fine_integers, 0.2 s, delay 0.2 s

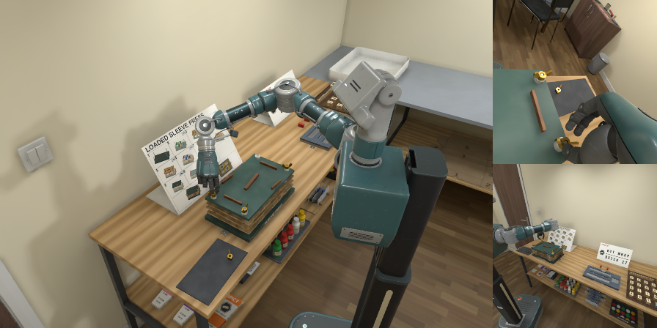R 525 -142 168, 0 0 -100, -37 93 0, 17, tips 15 31 124, 24 63 126, 7 63 125, -10 40 66, -22 39 59. Base. Camera 157 810 1062, 20 -76 -61, -97 -25 0
52495,-14192,16801,5859,-30835,-69,1717,1506,3084,12448,2412,6298,12563,655,6305,12503,-969,4042,6619,-2170,3917,5920,0,0,0

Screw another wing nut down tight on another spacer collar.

52631,-14218,16732,14366,-27897,-8,1738,1519,3109,12451,2411,6260,12562,653,6281,12505,-971,4047,6655,-2143,3919,5879,2,-6,-1
